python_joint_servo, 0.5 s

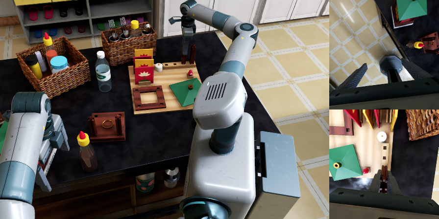R joints 84 109 -88 76 -87 87 -45, 233 -867 119, 0 0 -100, 22 -98 0, 23. L joints 120 29 -90 104 -61 97 -103, 514 95 378, 0 0 -100, 0 -100 0, 128. Torso joints 778. Base. Camera 152 528 1188, 8 -66 -75, -99 -17 4
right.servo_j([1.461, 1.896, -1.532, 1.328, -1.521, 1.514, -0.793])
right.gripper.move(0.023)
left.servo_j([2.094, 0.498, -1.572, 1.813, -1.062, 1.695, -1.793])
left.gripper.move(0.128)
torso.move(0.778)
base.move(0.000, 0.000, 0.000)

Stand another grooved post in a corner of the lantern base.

right.servo_j([1.470, 1.928, -1.359, 1.600, -1.536, 1.685, -0.549])
right.gripper.move(0.000)
